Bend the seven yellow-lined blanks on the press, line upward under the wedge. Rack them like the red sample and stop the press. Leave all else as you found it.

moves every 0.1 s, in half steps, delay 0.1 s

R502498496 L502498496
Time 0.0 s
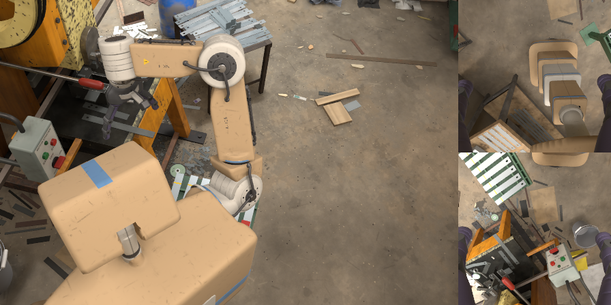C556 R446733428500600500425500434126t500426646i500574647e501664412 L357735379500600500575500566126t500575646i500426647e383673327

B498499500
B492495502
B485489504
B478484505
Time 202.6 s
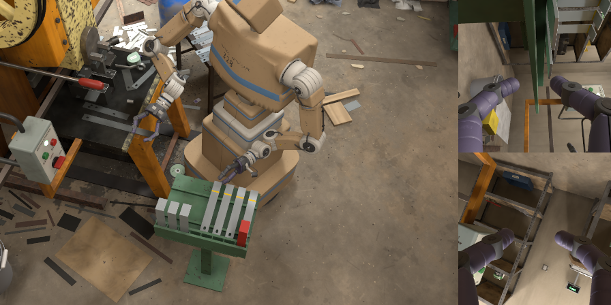C556 R424890529444542429583533454042t500470646i500529646e432866632 L509917493425501434499400499032t500524646i500476647e601886527

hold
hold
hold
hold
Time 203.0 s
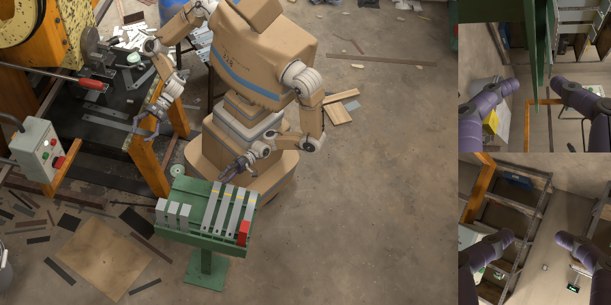C556 R424890529444542429583533454042t500470646i500529646e432866632 L509917493425501434499400499032t500524646i500476647e601886527

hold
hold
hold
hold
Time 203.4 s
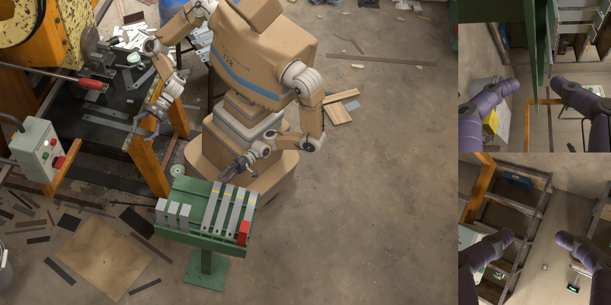C556 R424890529444542429583533454042t500470646i500529646e432866632 L509917493425501434499400499032t500524646i500476647e601886527

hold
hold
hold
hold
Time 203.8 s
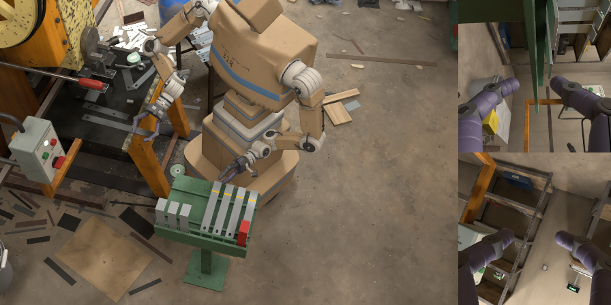C556 R424890529444542429583533454042t500470646i500529646e432866632 L509917493425501434499400499032t500524646i500476647e601886527

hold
L498494500498502500500
L498488500
L496488496
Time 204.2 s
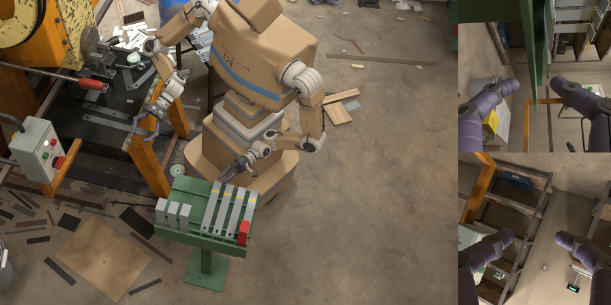C556 R424890529444542429583533454042t500470646i500529646e432866632 L509916493425501434499400500032t500524646i500476647e601886527

L493494487500498500500
L490498473500492500500
L487500459500488500500
L484502449500486500500
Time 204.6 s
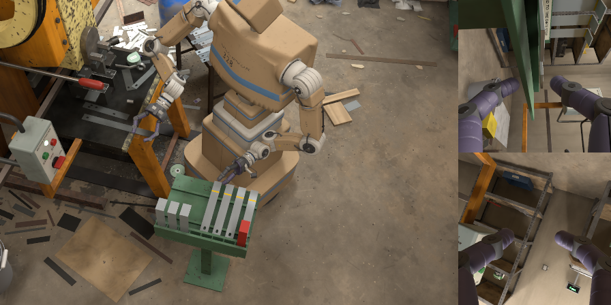C556 R424890529444542429583533454042t500470646i500529646e432866632 L508914490426501432500400500032t500524646i500476647e600886525

L482502445500486500500
L484504453500488498500
L487506465500490498500
L492514479
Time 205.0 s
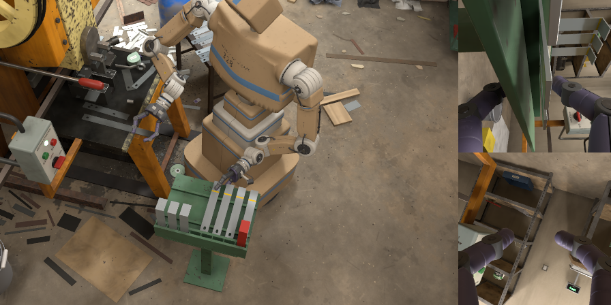C556 R424890529444542429583533454042t500470646i500529646e432866632 L504914479434500425500400500032t500524646i500476647e595887525

L493518491
L498520498
L498518500
L498514502
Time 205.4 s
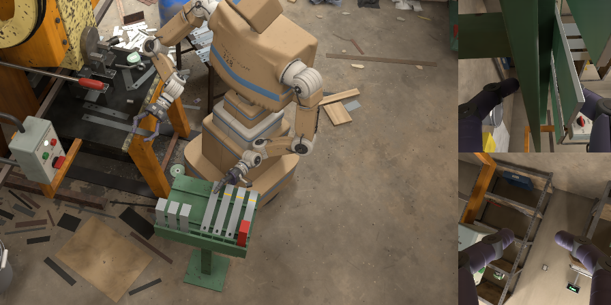C556 R424890530444541429583533454042t500470646i500529646e432866632 L504917476435500424500400500036t500529647i500476647e592888525

R492504497 L500508506t500494499
L503508516502502500500t500492499
L504510526502506500500t500491499
L509512537500508498500t500489498
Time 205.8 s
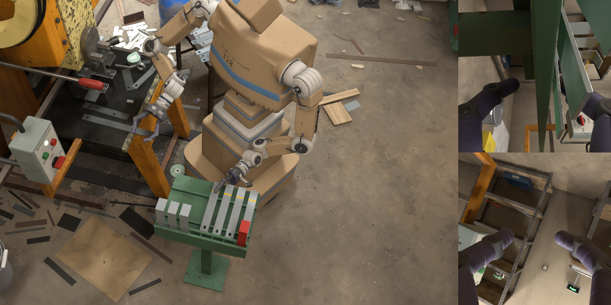C556 R424890529444542429583533454042t500470646i500529646e432866632 L504918478434500425500400500037t500530647i500476647e592888526

L511512543500510498500
L512512547500510500500t500490497
L509512541500510500500t500490497
L507512534500508500500
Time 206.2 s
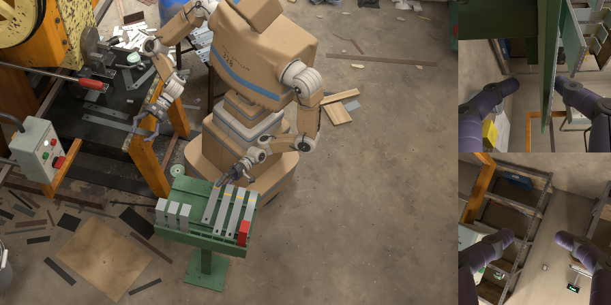C556 R424890529444542429583533454042t500470646i500529646e432866632 L506919486430500429500400500034t500527647i500476647e595888528

L506508528502508498500t500491497
L506490524502508498500t500490497
L506476522500508498500
L503480514
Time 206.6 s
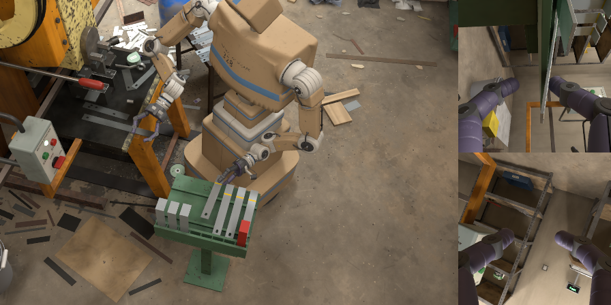C556 R424890529444542429583533454042t500470646i500529646e432866632 L508919492426501433499400499027t500519644i500476647e599887528

Lt500503501
Lt500507502
L496500500t500507502
hold
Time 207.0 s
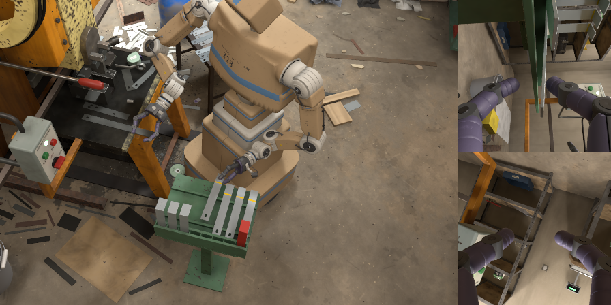C556 R424890529444542429583533454042t500470646i500529646e432866632 L509917493425501434499400500029t500521645i500476647e601886527

hold
hold
hold
hold
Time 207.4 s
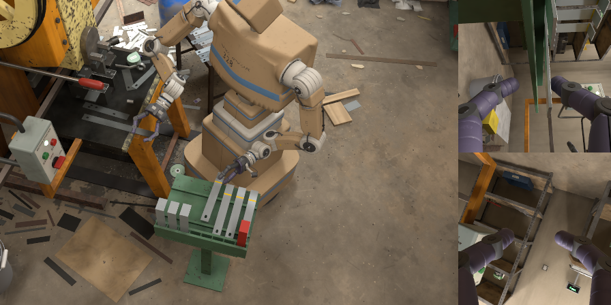C556 R424890529444542429583533454042t500470646i500529646e432866632 L508916493425500434499400500031t500524646i500476647e601886527

hold
hold
hold
L500502498500510500500t500496500i500506499
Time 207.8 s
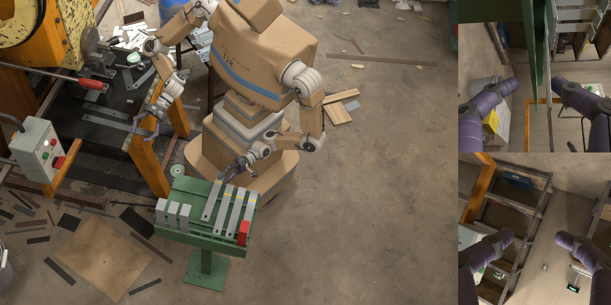C556 R424890529444542429583533454042t500470646i500529646e432866632 L508916493425500434499400500031t500524646i500476647e601886527

L500500498500518500500
L500500496500526502500t500496500i500505500
L500500496500530502500t500496500i500504500
L500500496500530500500t500496500i500504500
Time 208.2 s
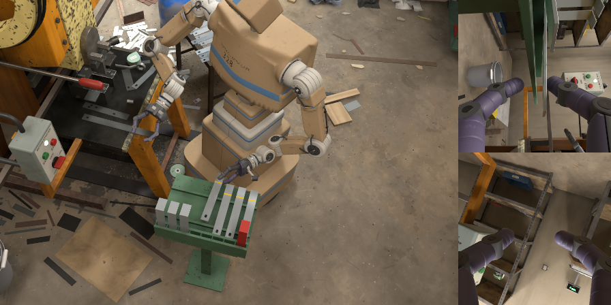C556 R424890529444542429583533454042t500470646i500529646e432866632 L509916493416500445500400500022t500520646i500481646e605884521

L500498496500528500500t500496500i500505500
L500500496500524500500t500496500i500505500
L500502498500516500500t500496500i500504500
L498502500500508498500t500496500i500505500
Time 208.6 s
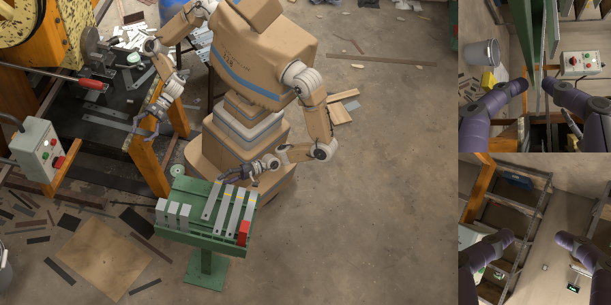C556 R424890529444542429583533454042t500470646i500529646e432866632 L509916493408499462501400500011t500515646i500487646e609878512

Lt500496500i500505500
Lt500496500i500505500
Lt500496500i500505500
Lt500496500i500505500
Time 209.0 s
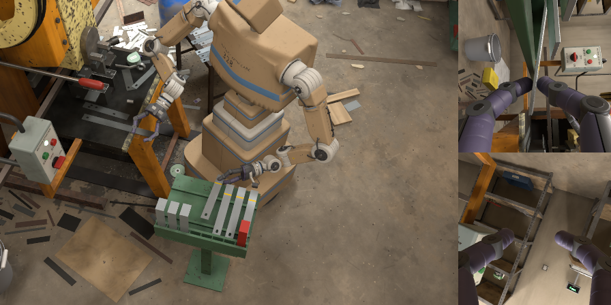C556 R424890529444542429583533454042t500470646i500529646e432866632 L509916493407500464500400500002t500510646i500492647e610877510

L498500500t500495498i500508496
L498494500t500484491i500524485
L496486500t500475484i500537473
L496472500t500473482i500538471e511482481
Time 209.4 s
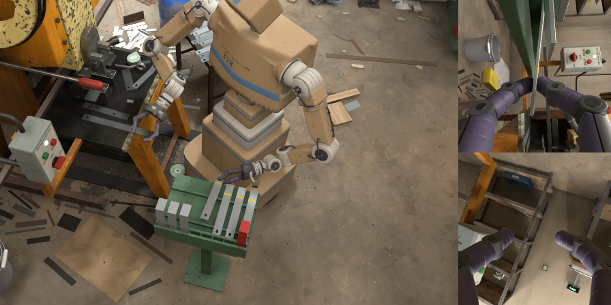C556 R424890529444542429583533454042t500470646i500529646e432866632 L509915493407500464500400500000t500508646i500494646e610877510

L494458500500502500500t500473483i500538471
L492438497502504502500
L486424495502506502500
L477416494504510502500i500538472
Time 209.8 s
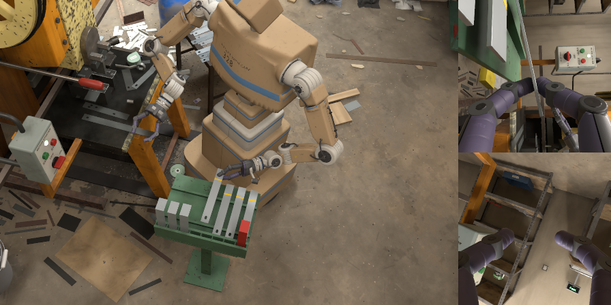C556 R424890529444542429583533454042t500470646i500529646e432866632 L508904493406500465500400499000t500507645i500494645e612872505

L469416490508516501500
L459420485514522501500
L448424482518524501500
L440432479522522500500
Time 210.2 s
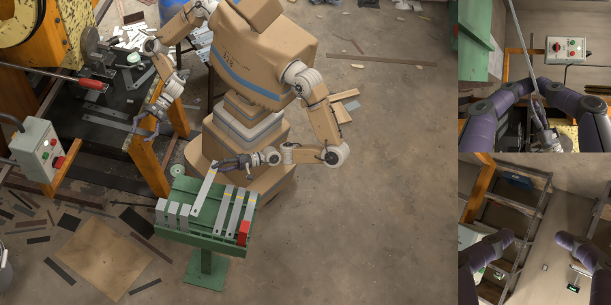C556 R424890529444541429582533454042t500470646i500529646e432866632 L501887491403502477500400491000t500507645i500494645e614862495

L432438477528520498500
L428446478532512495500
L426450478533504491500
L426456482535498487500
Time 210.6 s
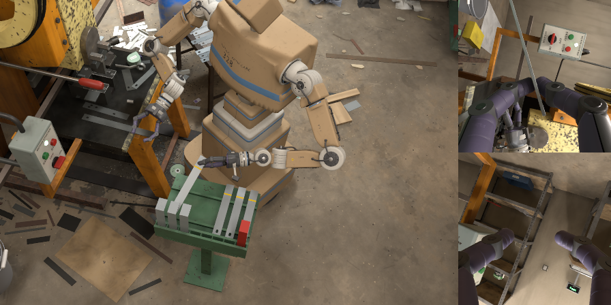C556 R424890529444542429582533454042t500470646i500529646e432866632 L487874486401508489496405471000t500507645i500494645e608854485

L426458482535494487500
L428464482535490485500
L428464482535488485500
L428464484535488485500e436464473
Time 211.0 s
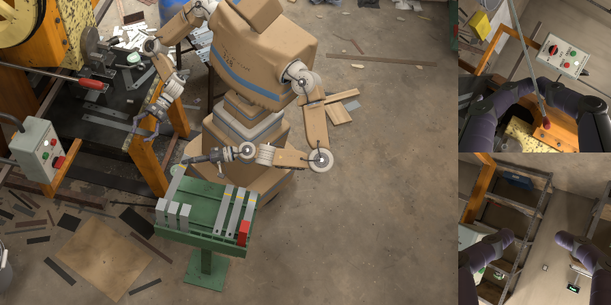C556 R424890529444542429582533454042t500470646i500529646e432866632 L472866482403520488489416447000t500507645i500494645e595852480

L430462483535488485500
L433464485537488485500
L433466487537488485500
L433470491537488487500
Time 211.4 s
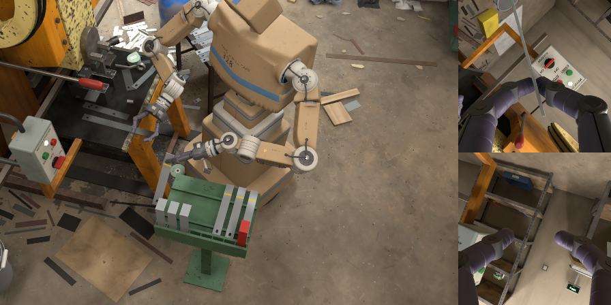C556 R424890529444542429583533454042t500470646i500529646e432866632 L458859479407533487487434426000t500507645i500495645e577844475

L435472495535486489500
L442478503535484491500
L446482508536484493500
L451486514536482495500
